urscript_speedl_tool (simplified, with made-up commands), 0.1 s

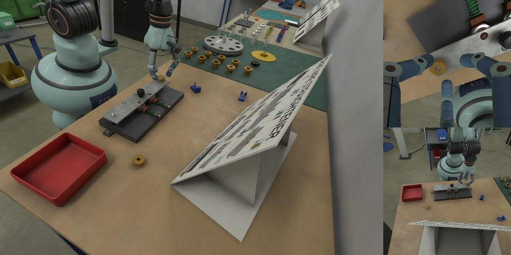R -70 331 611, -1 100 -1, -99 -1 -15, 42, tips 0 -29 147, 25 14 147, -25 14 147. Base. Camera 423, 8 68 73, 99 -12 0

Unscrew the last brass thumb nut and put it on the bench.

speedl(in_tool([-0.066, -0.001, 0.050, 0.00, 0.00, 0.85]), a=5)
rq_move(179)
set_thumb([0.000, 0.000, 0.000])
set_index([0.000, 0.000, 0.000])
set_middle([0.000, 0.000, 0.000])
set_base([0.000, 0.000, 0.00])
